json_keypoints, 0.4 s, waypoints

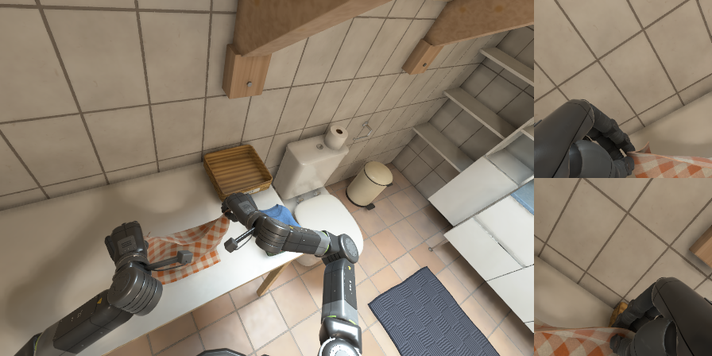R 518 -179 271, 38 6 -92, 92 3 38, 0, tips 15 41 124, 21 54 126, 4 48 125, -13 47 122, -27 49 110. L 518 74 299, 38 -10 -92, -92 -6 -38, 0, tips 14 -42 123, 21 -55 126, 4 -51 124, -13 -49 122, -27 -50 109. Base. Camera 167 70 994, 45 -47 -76, -48 -84 23
{"right": {"points": [472.3, -186.7, 381.9, 508.7, -179.8, 267.3, 527.1, -179.2, 275.0], "thumb": [15.1, 40.6, 124.0], "index": [20.6, 53.8, 126.2], "middle": [4.2, 48.3, 124.7], "ring": [-12.6, 46.8, 121.9], "little": [-27.3, 49.3, 109.5]}, "left": {"points": [471.5, 86.3, 408.6, 508.5, 73.5, 294.7, 526.9, 74.6, 302.3], "thumb": [13.8, -42.2, 123.2], "index": [20.9, -55.5, 125.6], "middle": [3.8, -51.5, 124.4], "ring": [-12.8, -48.7, 121.8], "little": [-27.3, -50.4, 109.4]}, "base": [0.0, 0.0, 0.000]}

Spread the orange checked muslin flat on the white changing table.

{"right": {"points": [480.5, -210.9, 378.7, 518.5, -204.5, 264.6, 536.9, -203.9, 272.5], "thumb": [16.3, 53.3, 119.2], "index": [20.3, 45.3, 122.8], "middle": [4.5, 45.3, 123.7], "ring": [-12.7, 47.5, 122.0], "little": [-27.2, 49.3, 109.5]}, "left": {"points": [479.9, 62.4, 406.4, 518.0, 49.3, 292.9, 536.8, 50.5, 300.9], "thumb": [15.2, -45.6, 122.2], "index": [20.5, -50.7, 123.6], "middle": [4.0, -50.8, 123.7], "little": [-27.2, -50.4, 109.4]}, "base": [0.1, -0.1, 0.000]}
